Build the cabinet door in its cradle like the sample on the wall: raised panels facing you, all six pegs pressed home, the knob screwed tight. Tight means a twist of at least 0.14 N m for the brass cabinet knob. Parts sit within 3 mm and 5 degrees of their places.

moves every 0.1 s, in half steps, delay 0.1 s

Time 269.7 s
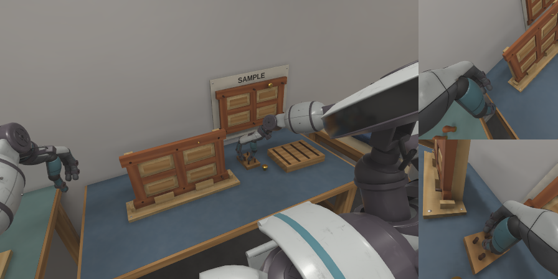C530 R536692526489599493408493539017t521539653i533576655m509576654e647600455 L373618405500600501509501400037t522471653i533414655m509414655e408588275

Rt500504500i500494500m500495500
Rt500504500i500494500m500495500
Rt500504500i500494500m500495500
Rt500504500i500494500m500495500
Rt500504500m500495500
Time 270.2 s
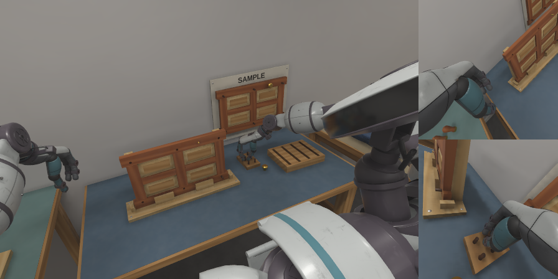C530 R536692526489599493408492539003t521545653i534567655m509569655e647600455 L373618406500600501509501400037t522471653i533414655m509414655e408588275

Rt500502500m500496500
Rt500503499i499497499m500499499
hold
R500486500t500505499i499496499m500498499
R500462500
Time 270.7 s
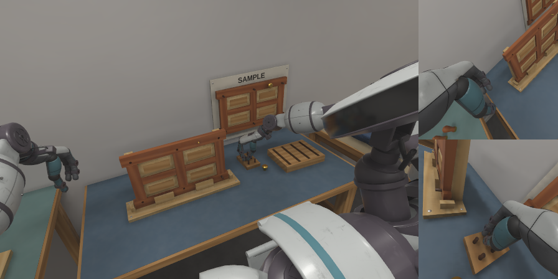C530 R536692526489599493408492539000t521546653i533564655m509567654e647600455 L373618406500600501509501400037t522471653i533414655m509414655e408588275

R500442491504498502500
R496440471508492502500e530458493
R492446445518486504500e547454488
R486454412527478509500e561452481
R480458387535470511500e565450477
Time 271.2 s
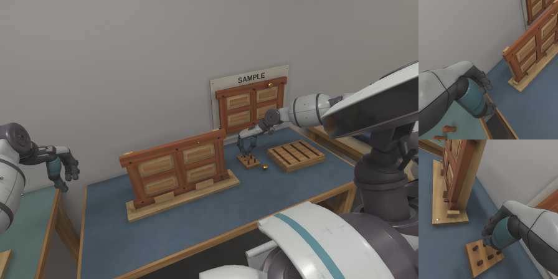C530 R535678519486599501406487532000t521547654i533563655m509566655e654591454 L373618406500600501509501400037t522471653i533414655m509414655e408588275

R478456375540466513500e559444476
R478460388535470511500
R485474419523478507500
R487482446515486505500
R492490458512488504500e492454494
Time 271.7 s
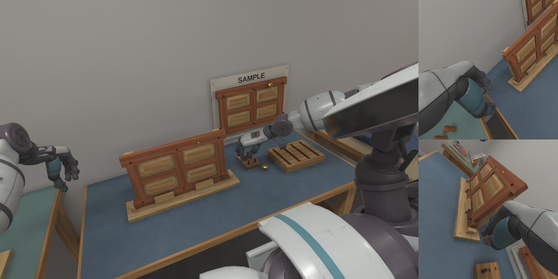C530 R530668494474593525404473504000t521547654i533563655m509566655e665576449 L373618405500600501509501400037t522471653i533414655m509414655e408588275

R490488457512488504500e507484495
R491488455513488504500e532532494
R492488440517486506500e554574491 Le498504499
R488474418525480508500e559588485
R485466396535472511500e562590479
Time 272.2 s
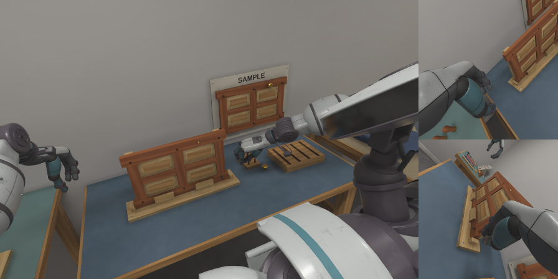C530 R527665481467588534406469488000t521547654i533563655m509566655e670579447 L373618406500600501509501400037t522471653i533414655m509414655e408588275

R480460383540468513500e551584479
R473464379542466514500
R461474391544464515500
R446496408546462516500
R429518436546460516500
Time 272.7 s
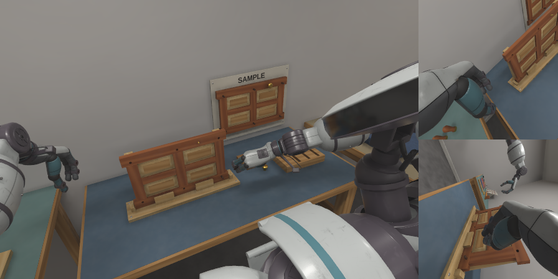C530 R519655453445567550418470451000t521547654i533563655m509566655e681599443 L373618405500600501509501400037t522471653i533414655m509414655e408588275

R414538461546460514500
R401556488546462514500
R390570505544464515500
R388576518542464514500
R391576521543466513500
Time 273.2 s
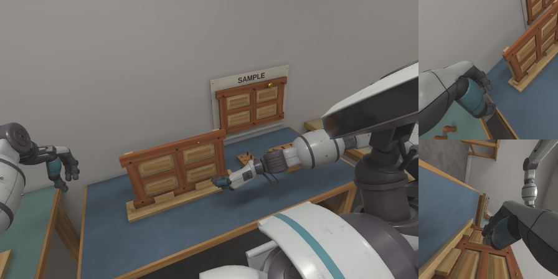C530 R494666447421537549444488418000t521547654i533563655m509566655e663616449 L373618405500600501509501400037t522471653i533414655m509414655e408588275

R394572523541468512500
R402568520537470512500
R419558522530476508500
R442548522520484505500
R464536522512492504500
